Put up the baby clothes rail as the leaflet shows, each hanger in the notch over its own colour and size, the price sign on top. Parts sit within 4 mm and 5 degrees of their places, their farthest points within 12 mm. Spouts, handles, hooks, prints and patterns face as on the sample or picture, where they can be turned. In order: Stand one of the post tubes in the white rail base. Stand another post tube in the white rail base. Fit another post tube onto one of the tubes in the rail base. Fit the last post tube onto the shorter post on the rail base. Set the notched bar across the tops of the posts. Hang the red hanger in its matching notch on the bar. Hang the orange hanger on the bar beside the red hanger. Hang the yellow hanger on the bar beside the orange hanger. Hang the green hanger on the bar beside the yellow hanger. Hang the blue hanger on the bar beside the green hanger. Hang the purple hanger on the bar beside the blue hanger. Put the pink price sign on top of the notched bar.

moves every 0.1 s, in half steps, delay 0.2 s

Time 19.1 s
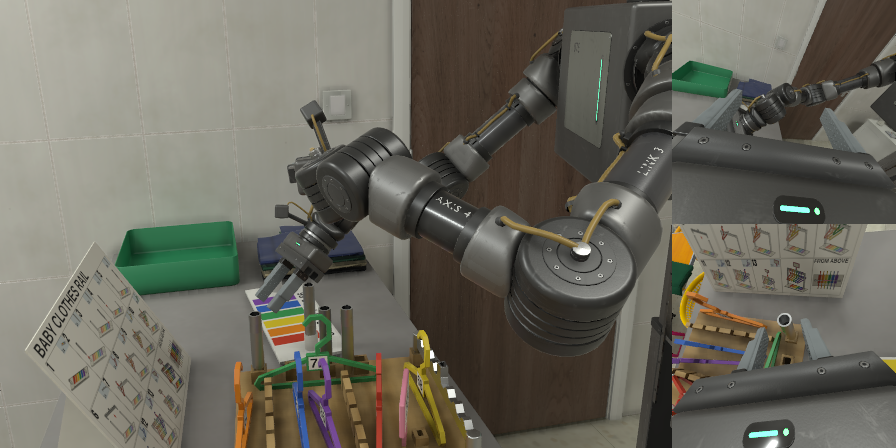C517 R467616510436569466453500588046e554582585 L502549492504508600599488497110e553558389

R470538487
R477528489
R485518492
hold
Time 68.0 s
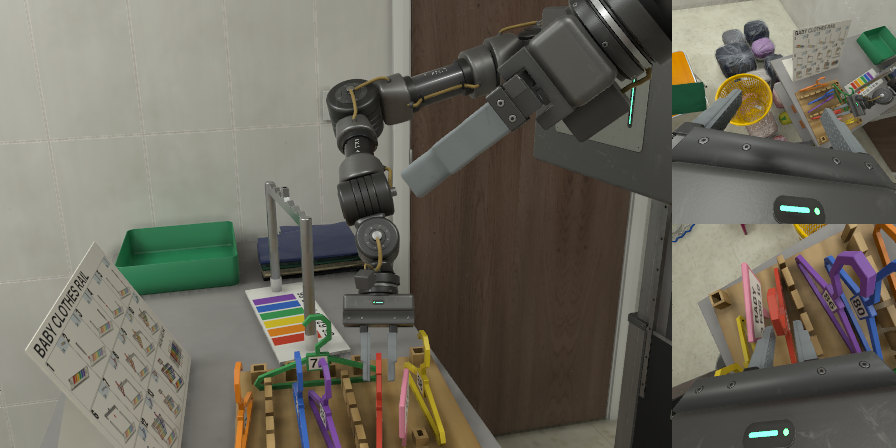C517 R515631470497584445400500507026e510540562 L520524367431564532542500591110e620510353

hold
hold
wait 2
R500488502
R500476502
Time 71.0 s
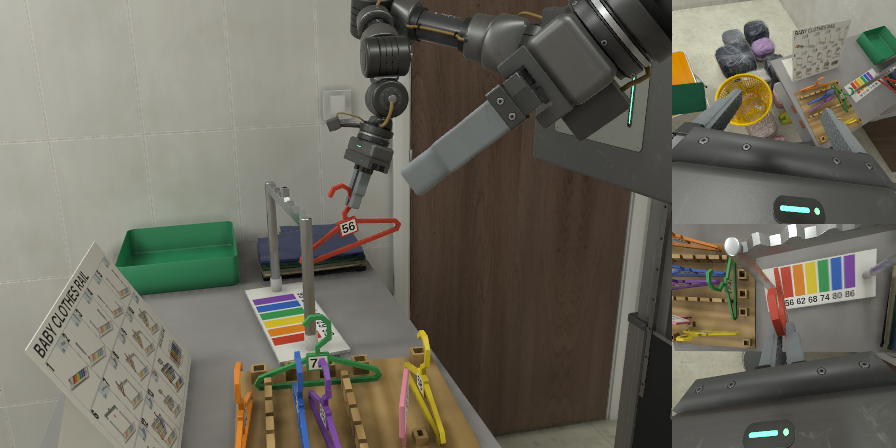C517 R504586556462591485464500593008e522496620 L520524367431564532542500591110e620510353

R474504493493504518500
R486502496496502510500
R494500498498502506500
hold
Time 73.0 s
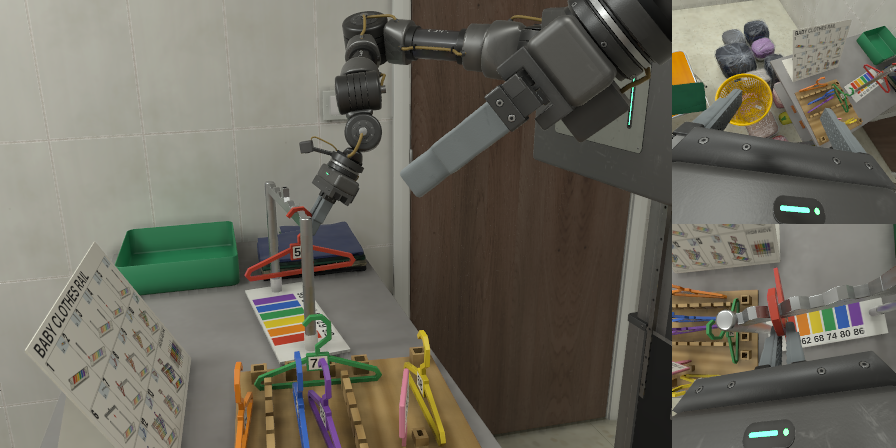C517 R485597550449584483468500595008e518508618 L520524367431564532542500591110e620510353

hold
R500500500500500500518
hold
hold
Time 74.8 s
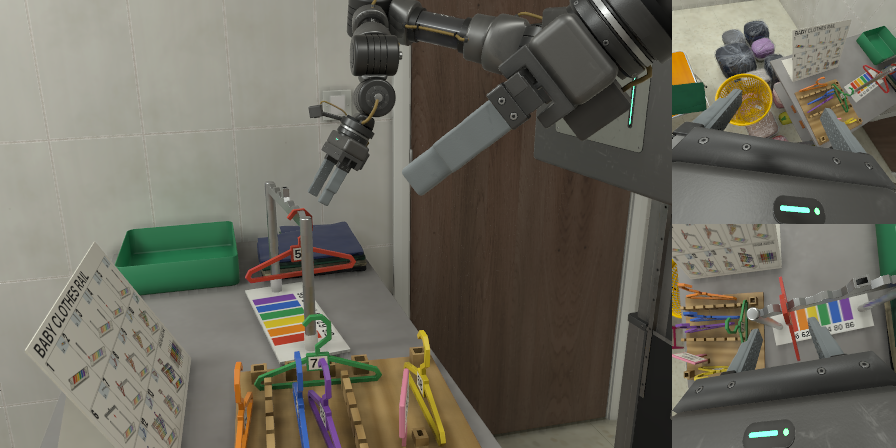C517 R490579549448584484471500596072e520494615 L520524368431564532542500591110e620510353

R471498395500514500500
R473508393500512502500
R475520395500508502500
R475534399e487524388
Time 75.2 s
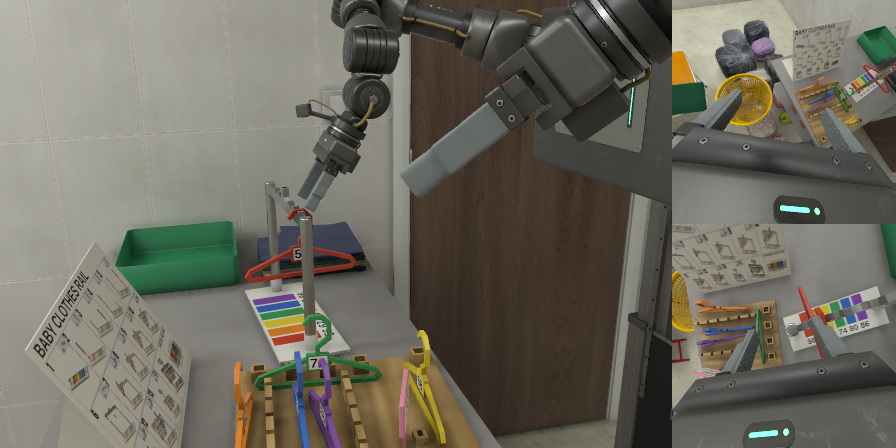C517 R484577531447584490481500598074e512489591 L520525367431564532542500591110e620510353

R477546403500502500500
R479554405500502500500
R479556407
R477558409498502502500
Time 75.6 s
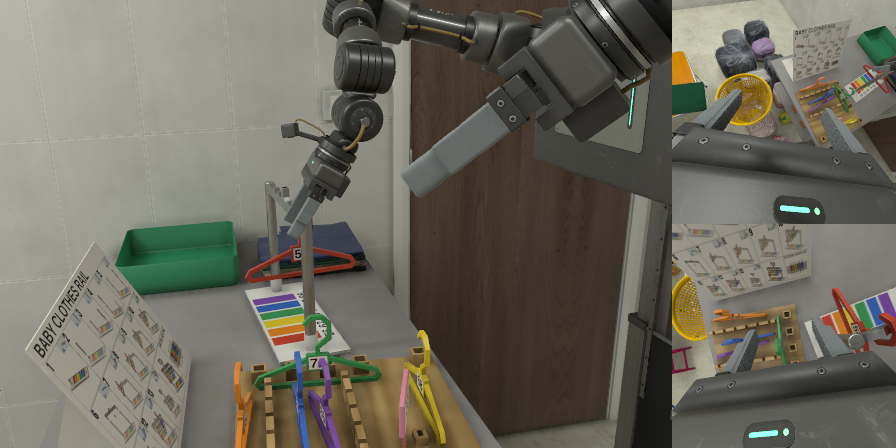C517 R479583510447584493486499599074e509494566 L520524367431564532542500591110e620510353

R476558411498504502500
R477558409500504502500
R475558411500504502500
R473560411500506502500
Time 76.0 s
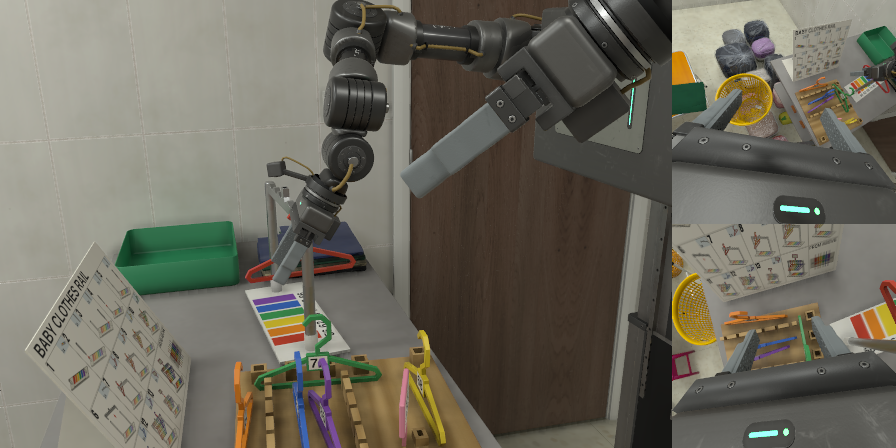C517 R475595490447584494488500599074e510506547 L520525367431564532542500591110e620510353

R474558415500506502500
R476552425498506502500
R480544441498506500500
R485530462500504500500e544554445
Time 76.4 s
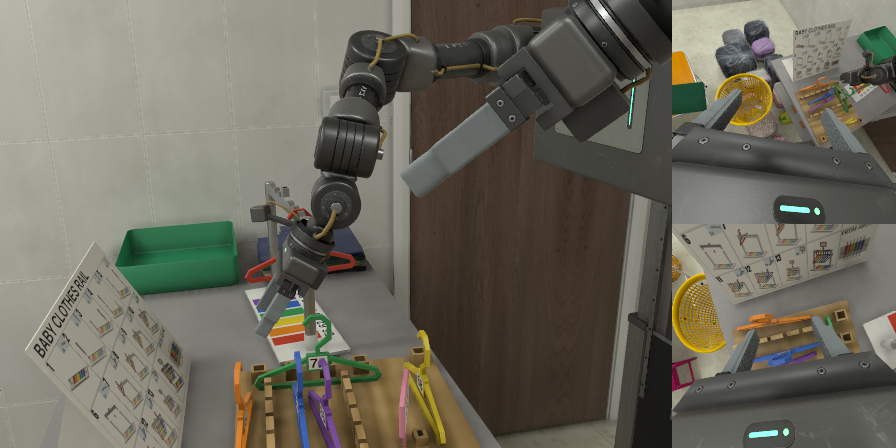C517 R469609470446584497493499600074e521523522 L520525367431564532542500591110e620510353

R491518478500502502500e531542463
R492508494500502502500
hold
hold
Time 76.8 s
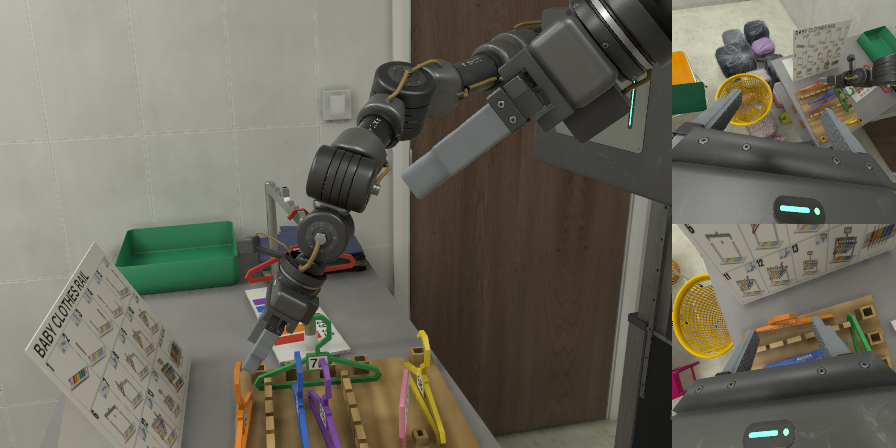C517 R467615462446584498496500600074e528531513 L520524367431564532542500591110e620510353

hold
R500500500
hold
R498504500
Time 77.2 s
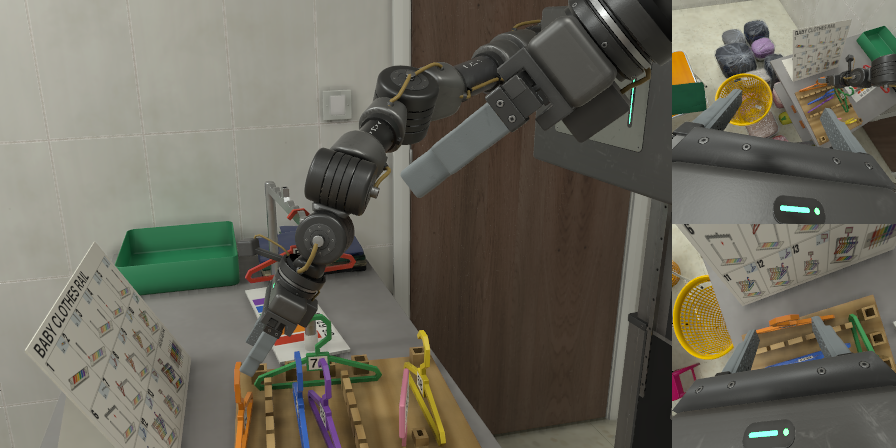C517 R466615462446584498496500600074e528531513 L520525367431564532542500591110e620510353

R492510500
R484522500
R474532493498498502500e533554477
R474534489496496502500e539560477
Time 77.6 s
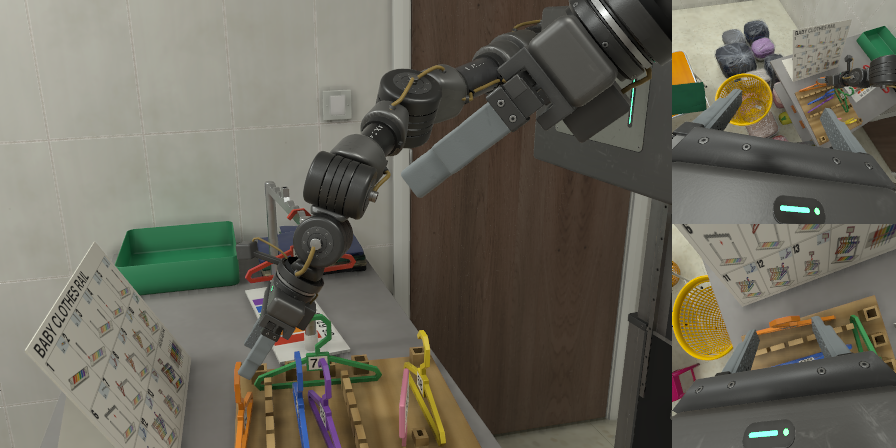C517 R465617462446584498496500600074e529533513 L520524367431564532542500591110e620510353

R480530497e526544489
R488520508502502500500e510524500
R496514512e500512504
hold
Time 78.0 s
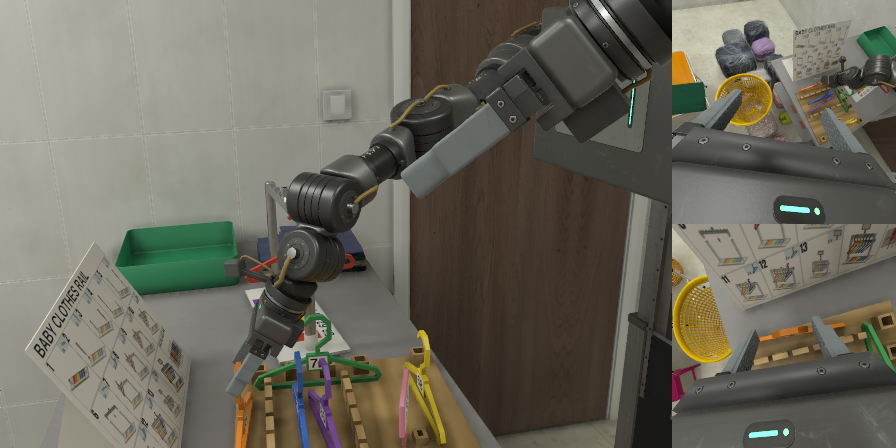C517 R461623460446584496495501600074e536542508 L520525367431564532542500591110e620510353

hold
R500498498500500500474
hold
hold
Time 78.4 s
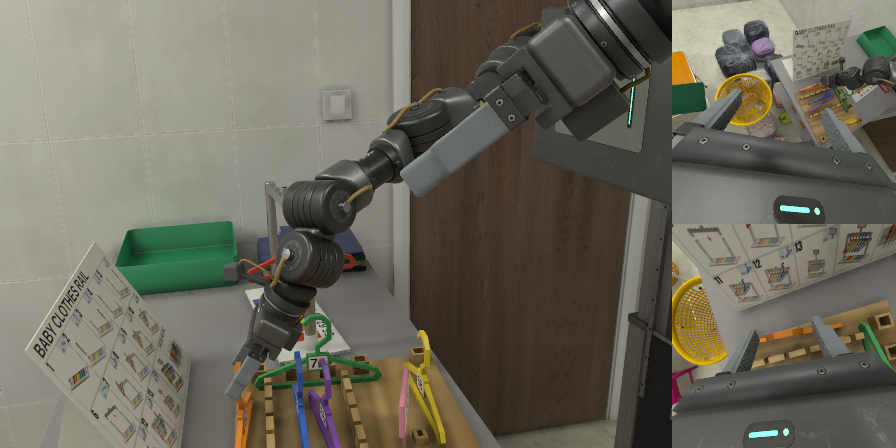C517 R460624462446584498496500600074e536544509 L520524367431564532542500591110e620510353

hold
hold
hold
hold
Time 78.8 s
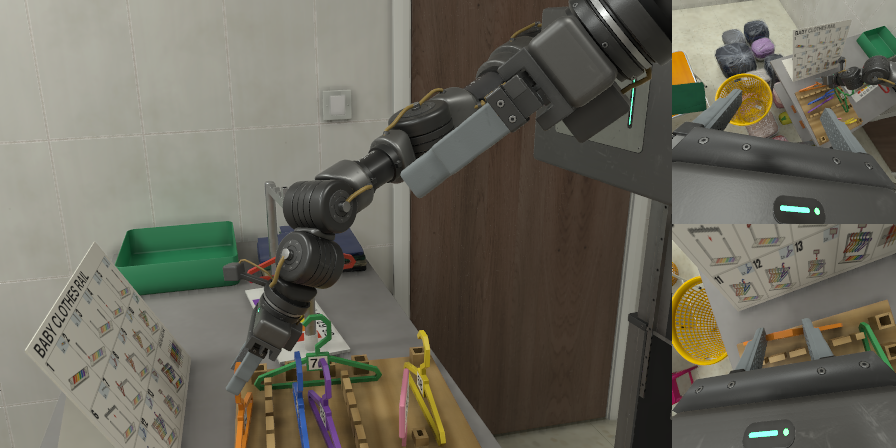C517 R461624461446584498496500600049e536544508 L520524367431564532542500591110e620510353

hold
R500488500
R500476500e471488525
R500456502500498500500e455476541
R500438504500494500500e444466554
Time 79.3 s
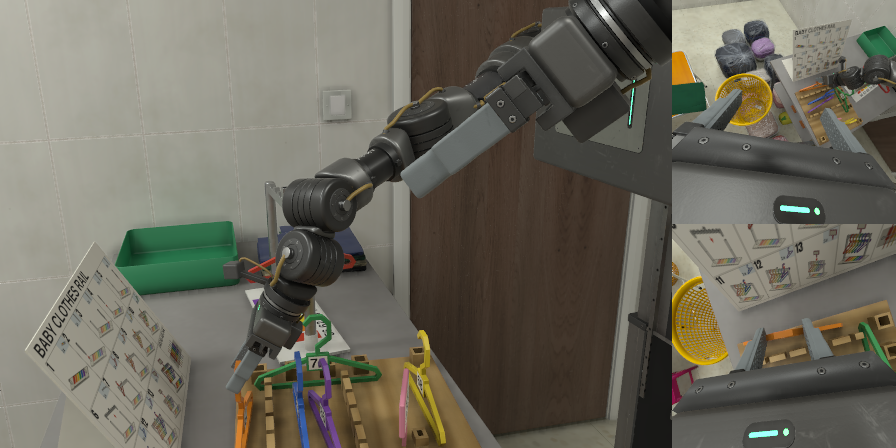C517 R461622461446584498496500600049e534543510 L520525367431564532542500591110e620510353

R500414510500482500500e432450574
R501402522500474500500e425442594
R505400540500470500500e429440606
R509402552500470500500
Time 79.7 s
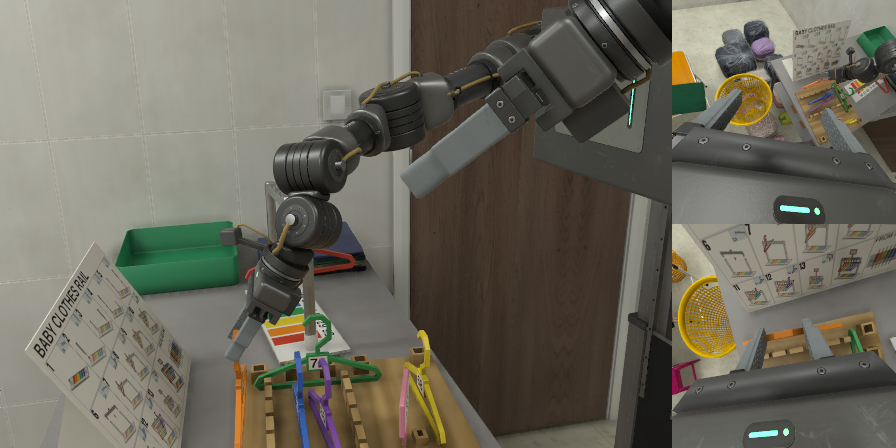C517 R461608462446584493488500599049e524537520 L520525367431564533542499591110e620510353

R512412562500470500500
R516418570500470498500
R520422577500472498500e469454615
R524428579500472500500e477440613
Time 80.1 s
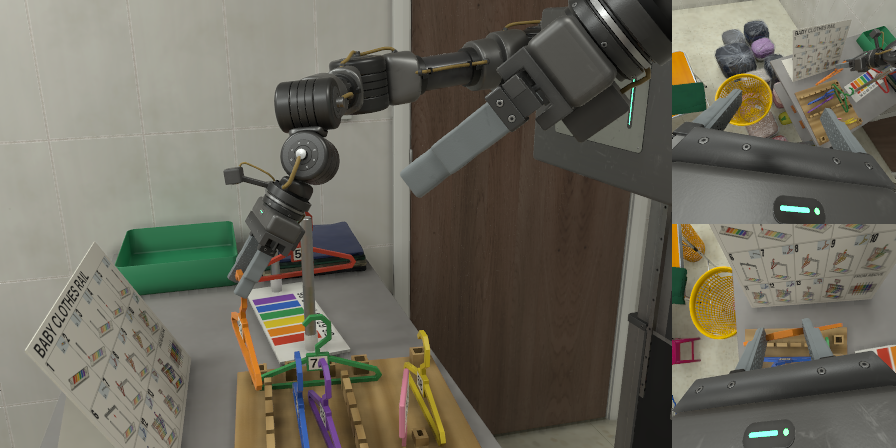C517 R463587475448583480464500593049e509523549 L520524367431564533542500591110e620510353

R528434583500470500500e487434618
R532436585500470498500e497442620
R536438585500470498500e507442618
R540438583500468500500e515448616
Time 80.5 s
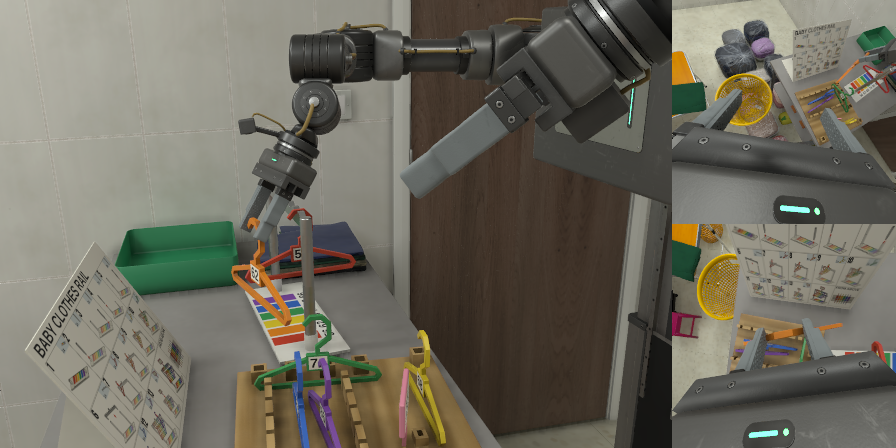C517 R468575490452583471448500585049e506514567 L520525367431564533542499591110e620510353

R546442585500468500500
R548446585500468498500
R550448585500466498500
R552452583500466498500
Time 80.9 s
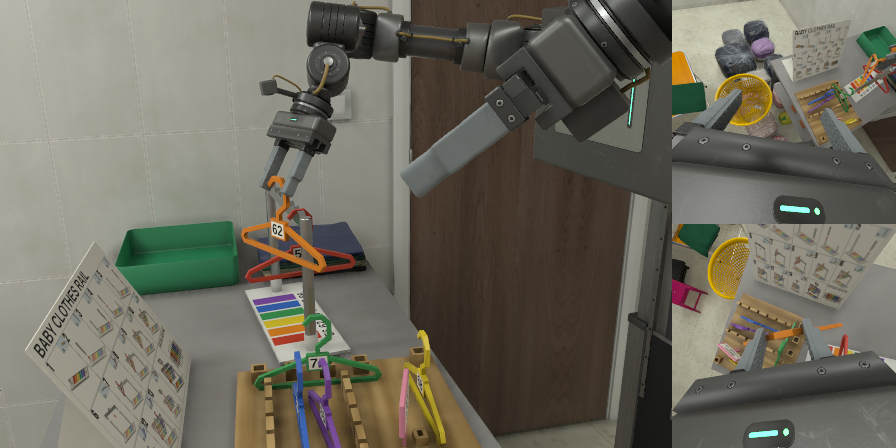C517 R476562507460583462431499572049e509504591 L520524367431564533542499591110e620510353

R556458586500466500500
R558464588500466500500
R562472588502466498500
R566480588502466498500
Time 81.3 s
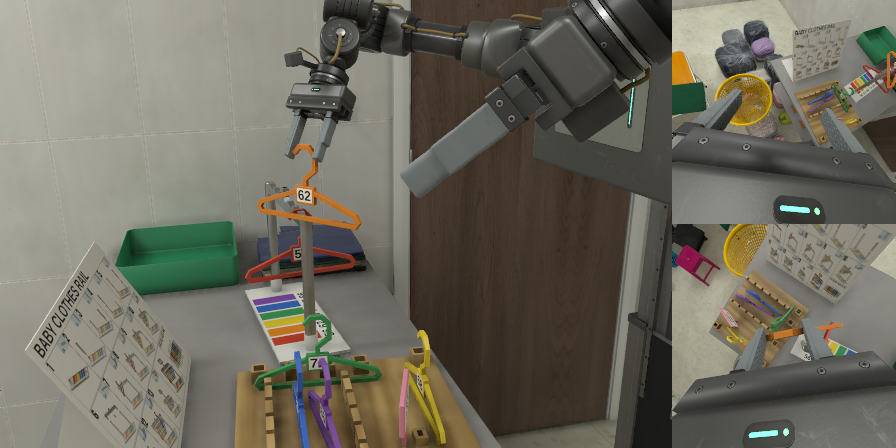C517 R487553525470583454416499554049e517502614 L520525367431564533542499591110e620510353

R568494588502466498500
R567504590502466498500e574512584
R566522586504466498500
R560538584504466498500
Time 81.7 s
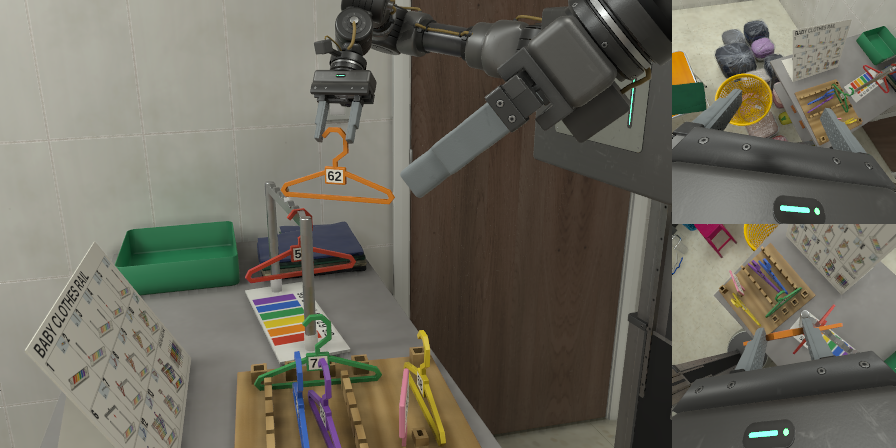C517 R501550544482584449405499533049e530503634 L520524367431564533542500591110e620510353

R546558575504466498500
R528572567504468498500
R497580548502468498500
R467578527500468498500
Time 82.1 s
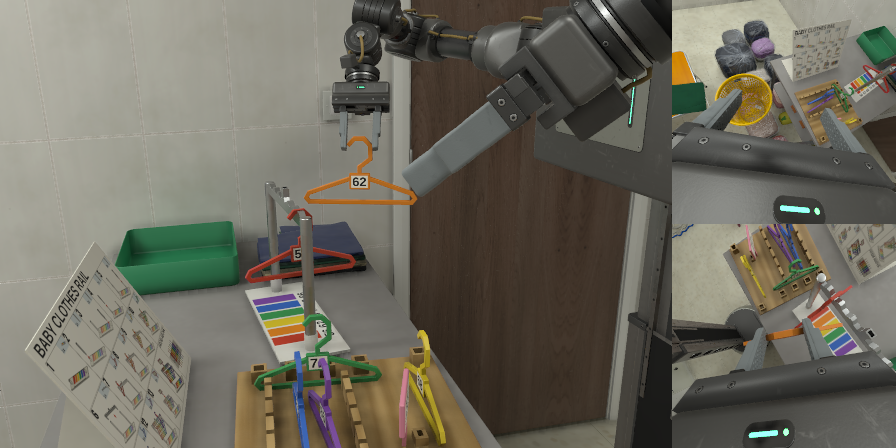C517 R512560560495586449400499509049e544508648 L520524367431564532542500591110e620510353

R440570504498466500500
R422556490496466500500
R424540482496470500500e434502442
R437526480498476500500
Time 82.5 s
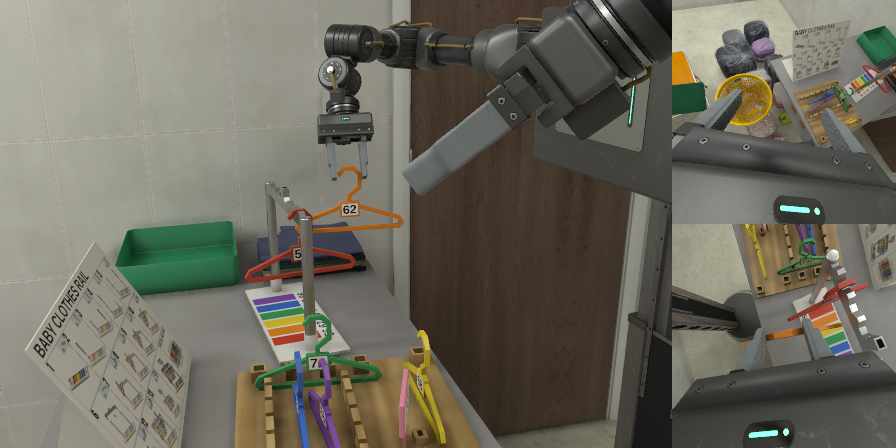C517 R504575565508585448401500485049e543514647 L520524368431564532542500591110e620510353

R454514485498482502500
R472506489498490502500
R488502496500496500500
R496500500500498500500
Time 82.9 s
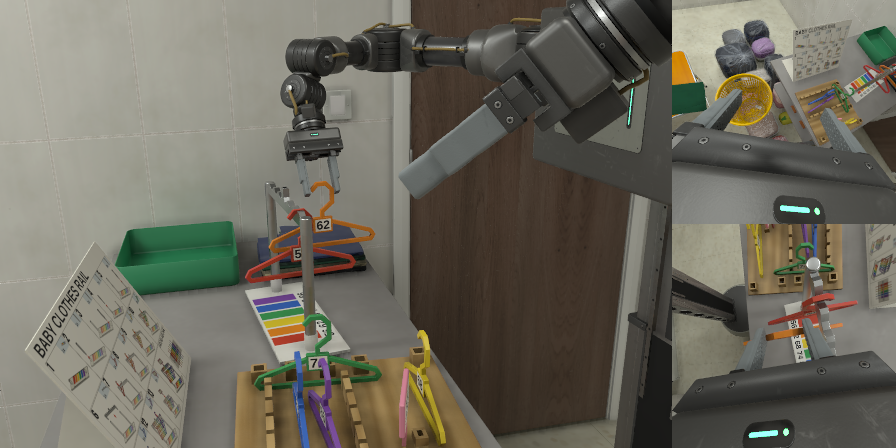C517 R492580561516584448405500469049e531515636 L519525367431564532542500591110e620510353

hold
hold
R492498498
R482498493
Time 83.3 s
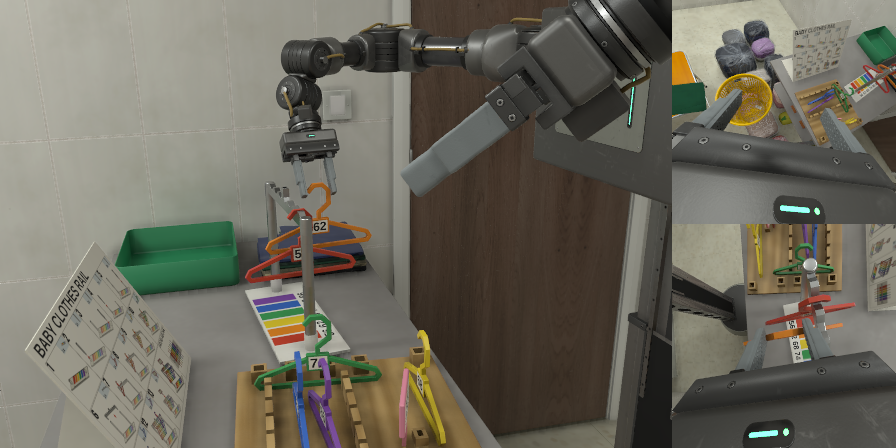C517 R491581561517584448405500468049e529514634 L520524367431564532542500591110e620510353

R470500489500502500500
R464504487
R464512489
R466520489
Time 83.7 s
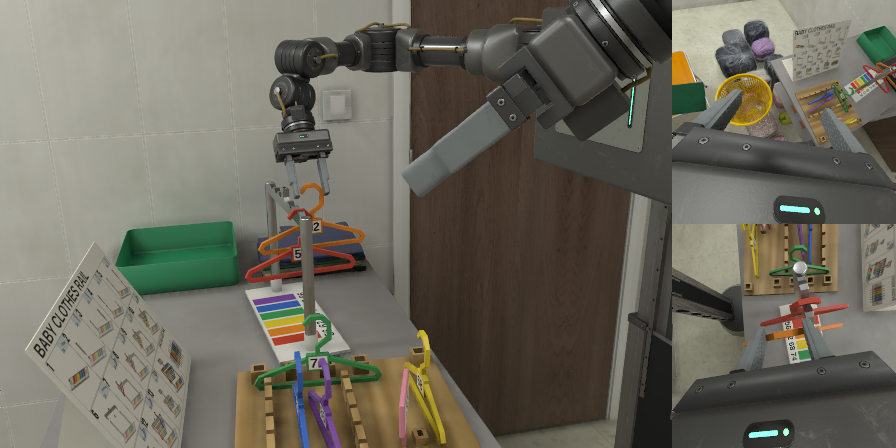C517 R487581560517584448405500469049e527514631 L520524367431564532542500591110e620510353

R474524491
R480526495
R488524498
R492522498
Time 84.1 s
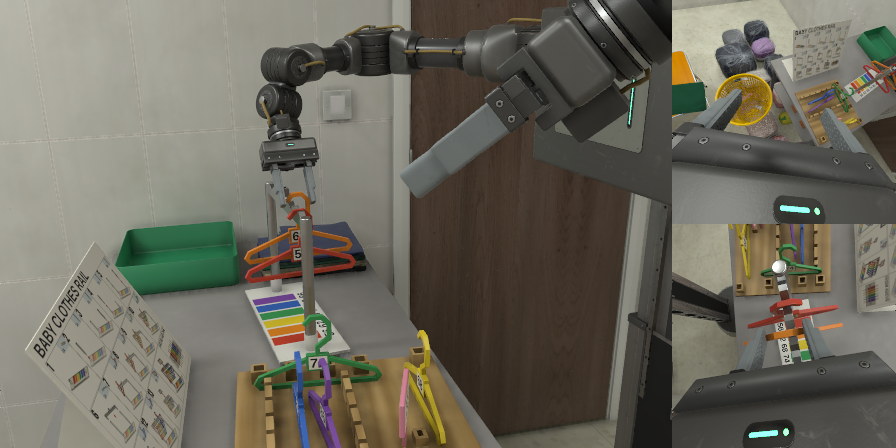C517 R480585558517584448405500469049e522515625 L520525367431564532542500591110e620510353

R496518498
R498512500
R500506500
hold
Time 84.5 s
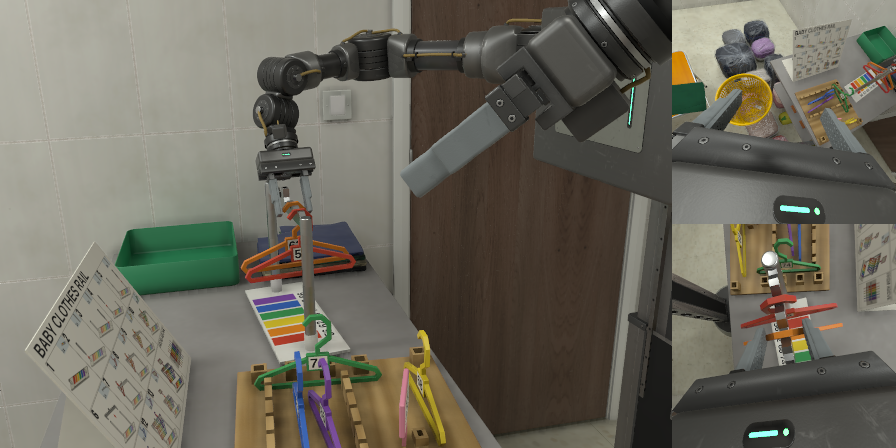C517 R478589557517584448405500469049e521518623 L520524367431564532542500591110e620510353

hold
hold
R500500500500500500524
hold
hold
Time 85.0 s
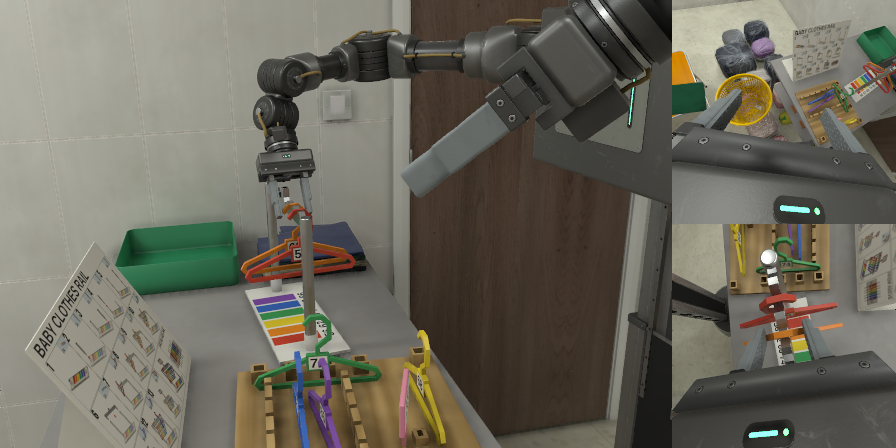C517 R478590557517584448405500469049e521518622 L520524367431564532542500591110e620510353

hold
hold
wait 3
R500498502
R500492506
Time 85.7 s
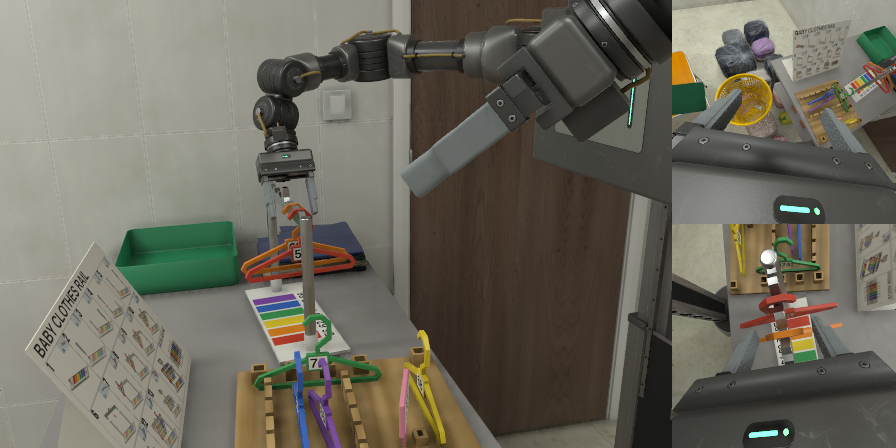C517 R478590557517584448405500469073e521518622 L520524367431564532542500591110e620510353

R498480512
R493464522
R491454528e506458506
R493460524500506500500
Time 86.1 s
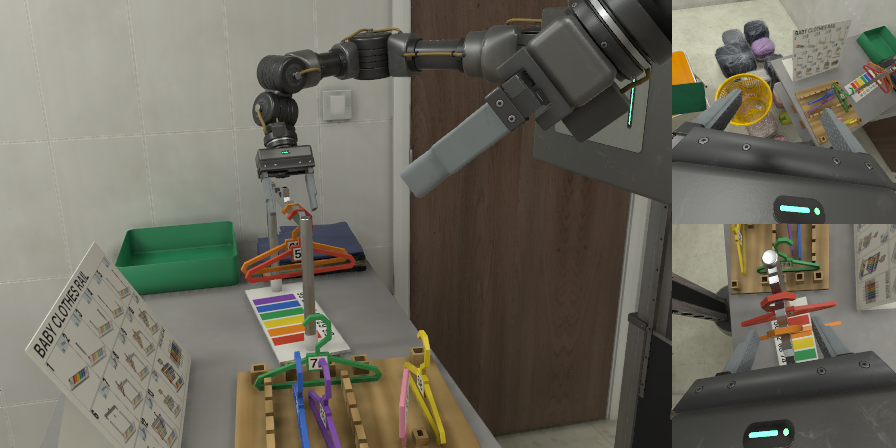C517 R478587559517584448405500469073e521517623 L520524367431564532542500591110e620510353

R496474514502514500500
R500486502502522500500
R504488492502530500500
R513488482502536500500
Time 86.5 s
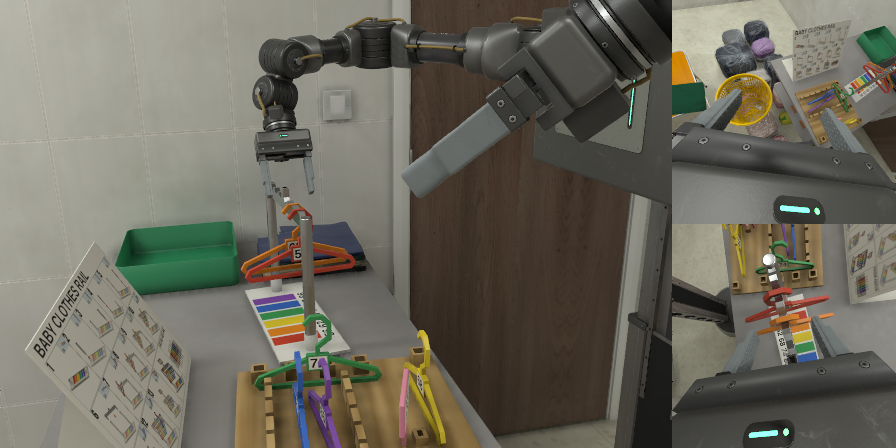C517 R477580563513584448403500475073e523511626 L520524367431564532542500591110e620510353

R521486471502538500500
R531488459502538500500
R540490447502540500500
R548494437502540500500
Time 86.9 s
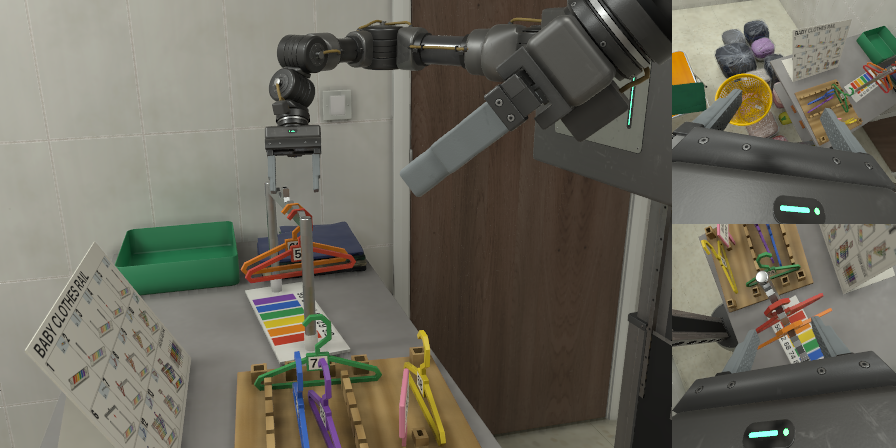C517 R480578558500585448400500501073e528513632 L520524367431564532542500591110e620510353

R554496430502540500500
R556500426502540498500e477498475
R558508424502540498500e465492455 Le502496500
R560518420502540498500
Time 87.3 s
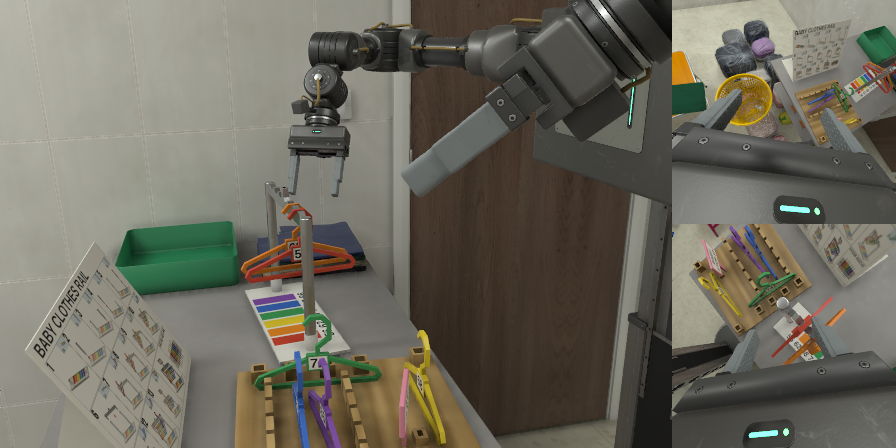C517 R491577543483586452405499533073e528514632 L520524367431564532542500591110e620510353

R560528420502538498500
R556534418502540498500
R556544420502540496500e434494356
R554546420502540496500e443470330
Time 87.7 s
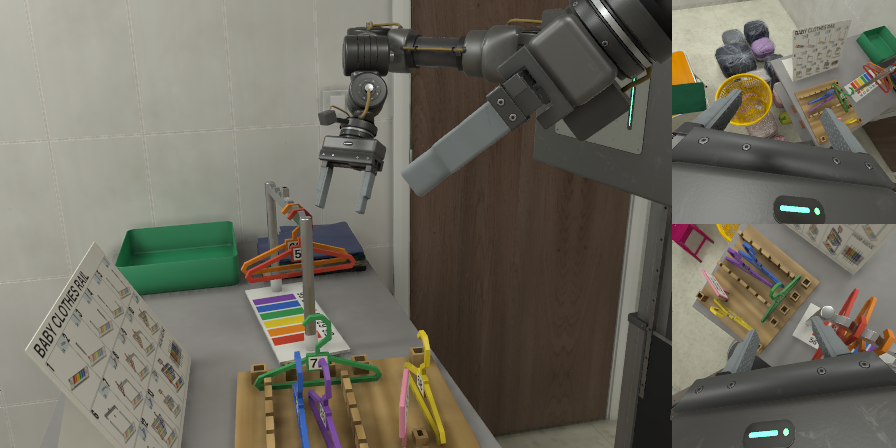C517 R502581528473587459416500555073e519514620 L520524367431564532542500591110e620510353

R554546420504540496500e458448301
R556548422504540496500e480440283
R556550424504540496500e506452280
R556554428502540496500e530474291
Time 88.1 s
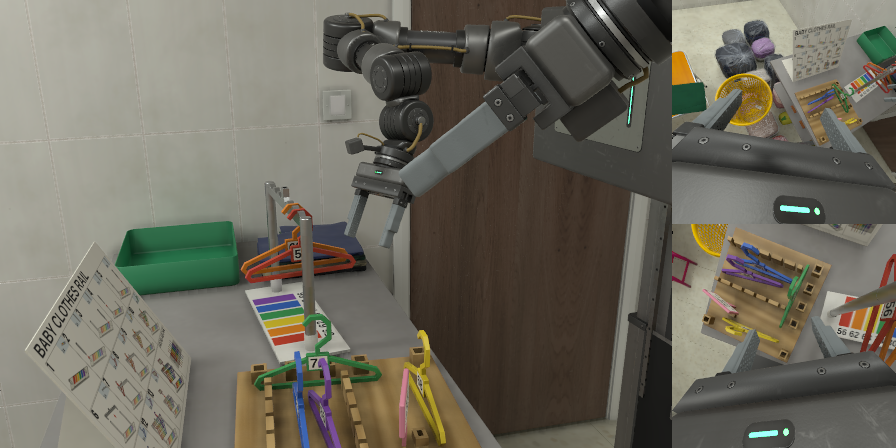C517 R514591512465589470435500576073e508509586 L519524367431564532542500591110e620509353

R558556428502540496500e550490299
R558558432502540496500e561510324
R556558436500538496500e562530356
R552554445500534496500
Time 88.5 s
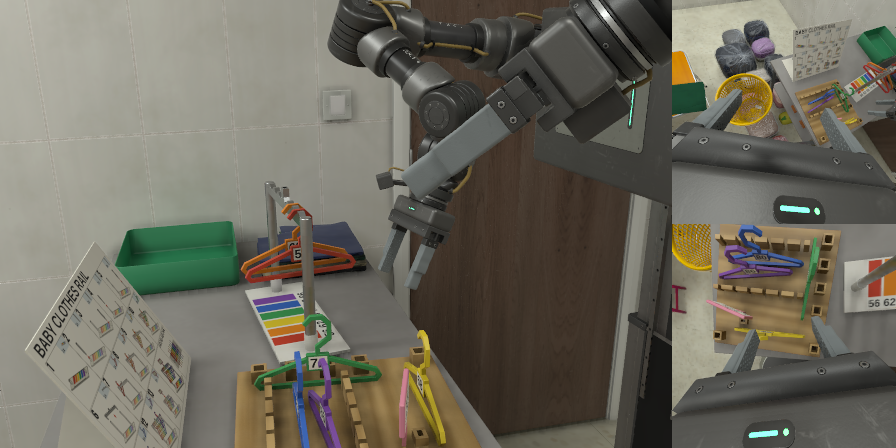C517 R526604494460590484462500593073e516503533 L520524367431564532542500591110e620509353

R541544455500528496500
R529532471500520496500
R518520483500512498500
R508508494500506500500
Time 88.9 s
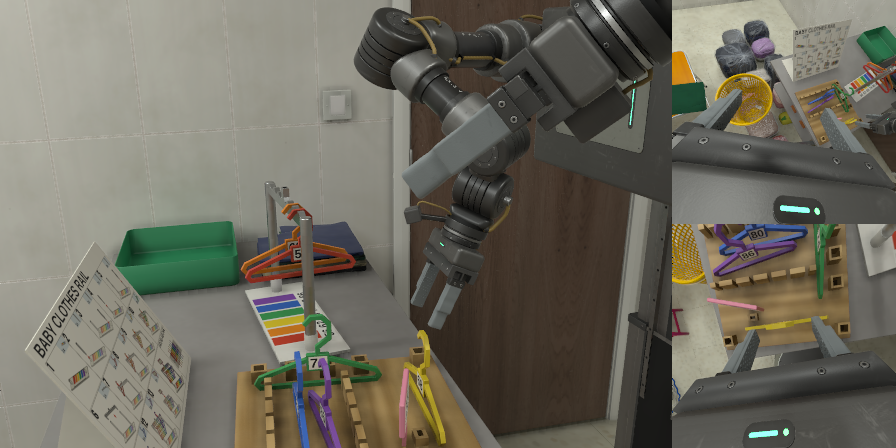C517 R535613485460591492481500598073e524510518 L520525367431564532542500591110e620509353

hold
hold
R496508500
R492518498
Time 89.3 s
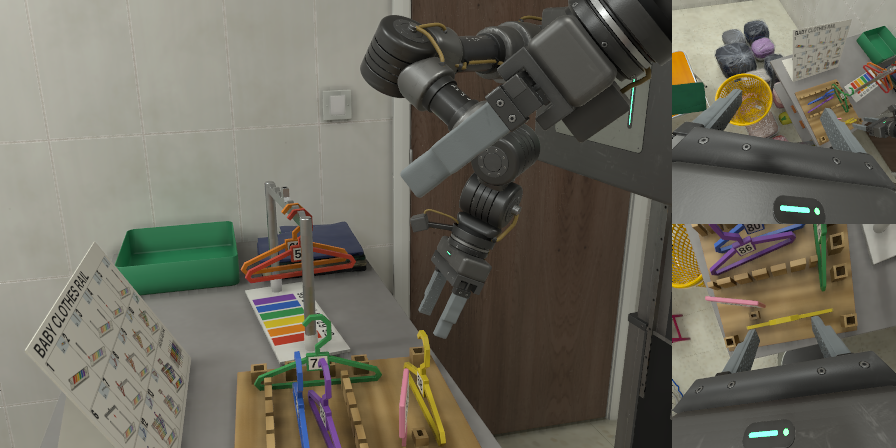C517 R536614484460591494485500599073e526512514 L520524367431564532542500591110e620509353

R484534498
R480542497
R482538497
R488524498
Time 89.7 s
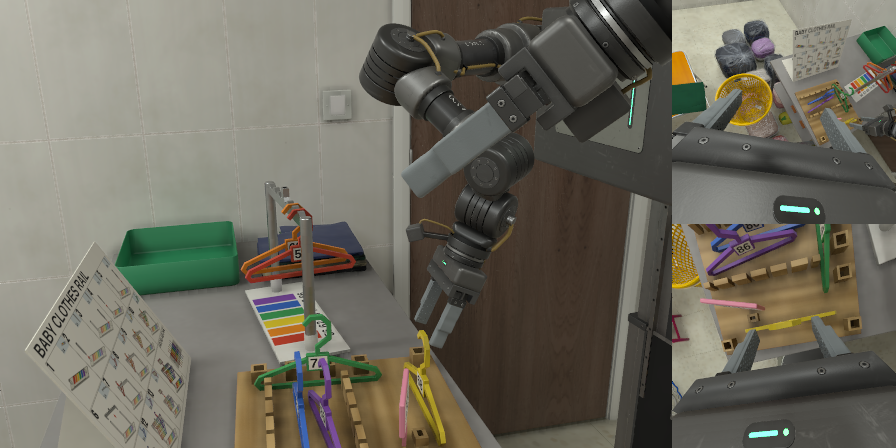C517 R534619483460591494485500599073e525516515 L520524367431564532542500591110e620509353

R496512500
hold
hold
R500500500500500500474
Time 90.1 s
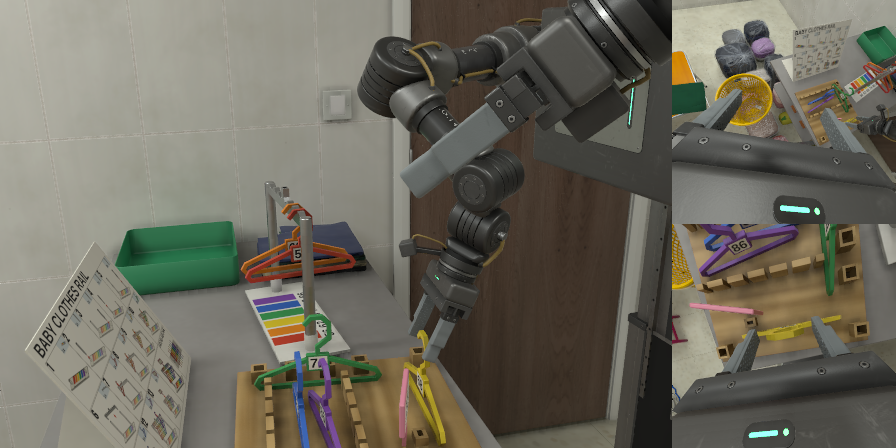C517 R532624483460591494485500599073e525521516 L520525367431564532542500591110e620509353

hold
hold
hold
hold
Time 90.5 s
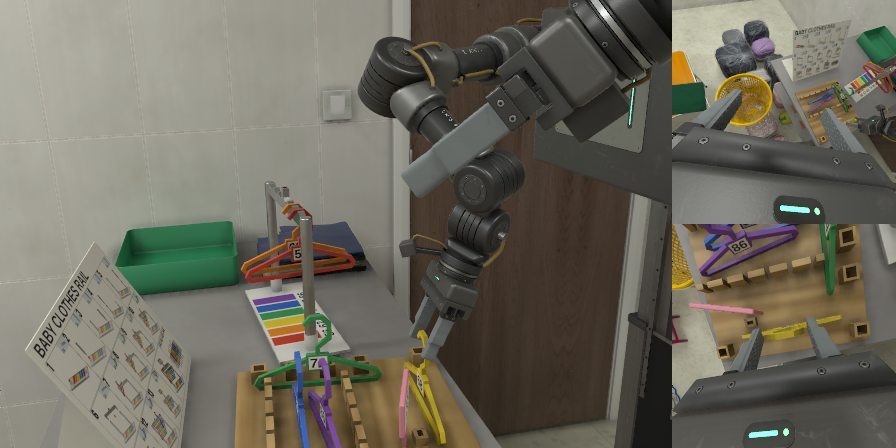C517 R532624483460591494485500599050e525521516 L520525367431564532542500591110e620509353

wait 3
R500488502
R500474502
R500452502500496500500
R498436502500490498500
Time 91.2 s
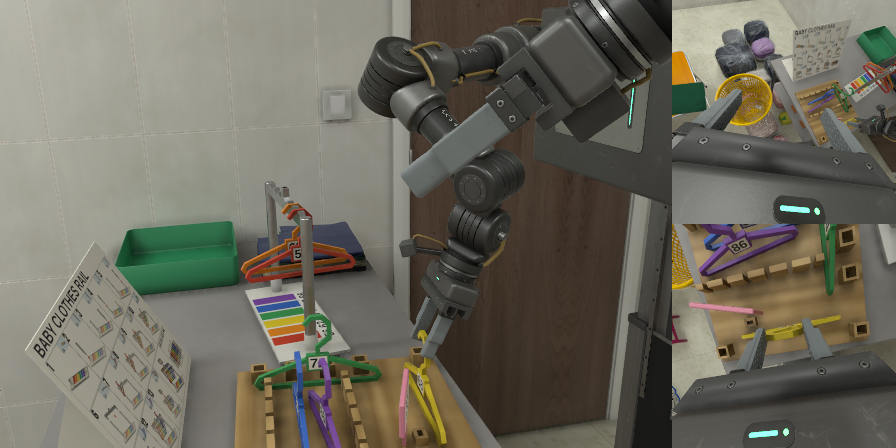C517 R532623483460591494485500599049e524519516 L520525367431564532542500591110e620509353

R494422512500478496500
R489416524500468496500e470416561
R481418541500462496500
R476422555502460496500
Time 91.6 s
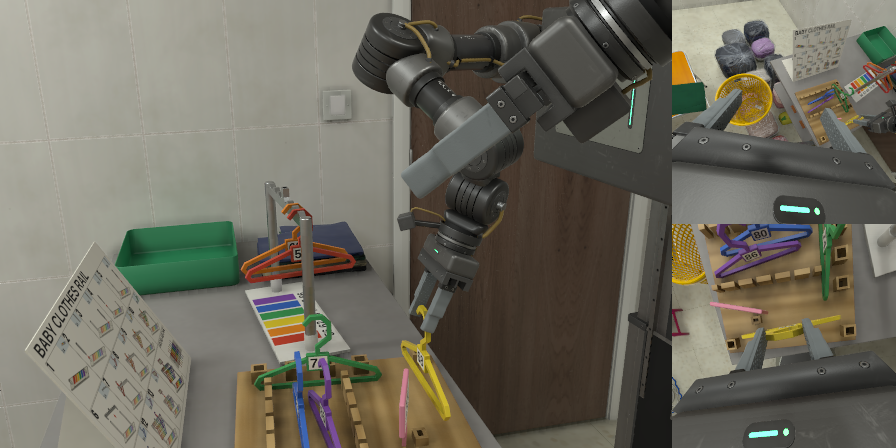C517 R532611484462592491477500597049e522509520 L520525367431564533542499591110e620509353

R472430571502460496500
R470436579502460498500
R470442587500460498500
R471446591500462498500
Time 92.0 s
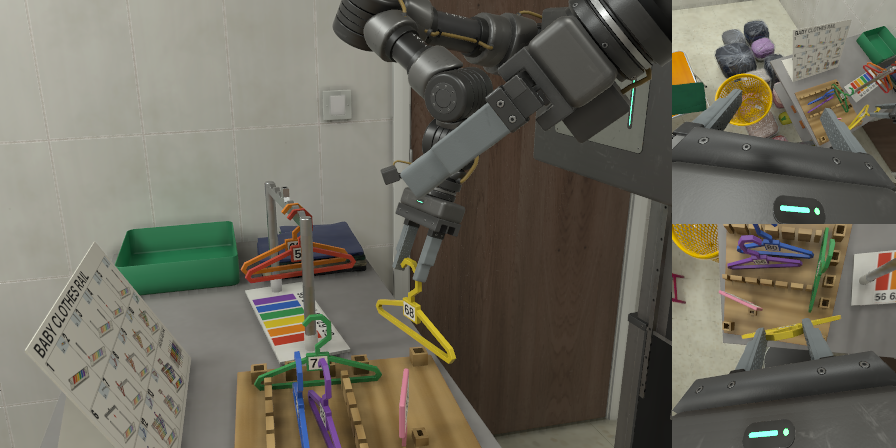C517 R527595494468593482451500587049e514494541 L520525367431564533542500591110e620509353

R475450597502462498500e501476674
R479452599502460498500e519482675
R483458600502460498500e533492673
R487464600502460498500
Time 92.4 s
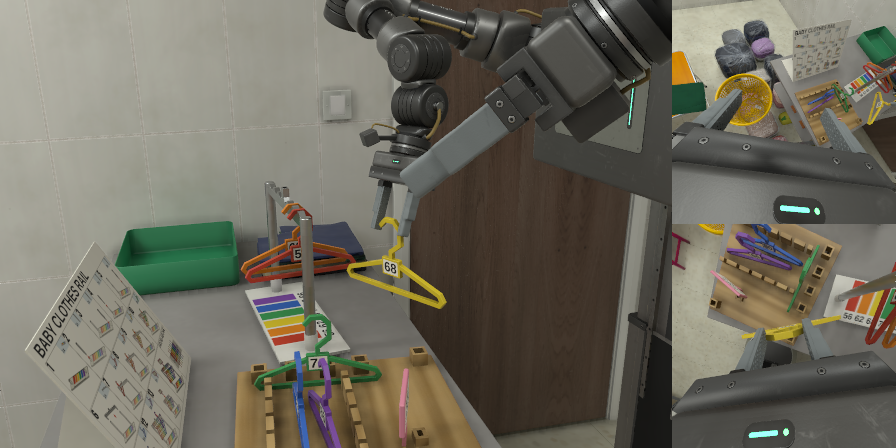C517 R521583513475593474429500570049e511488576 L520525367431564533542499591110e620509353

R489466602502460500500
R493472602502460500500
R493480606500460500500
R491490606500460500500e581534622
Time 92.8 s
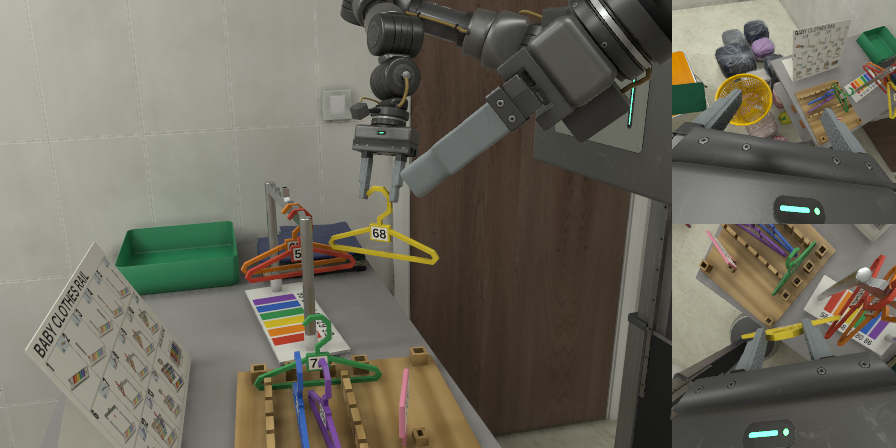C517 R518575534484594470412500547049e520488612 L520524367431564533542500591110e620509353

R483502602498460500500e577538602
R471512595498460502500
R450520581498460502500
R432524562498460500500
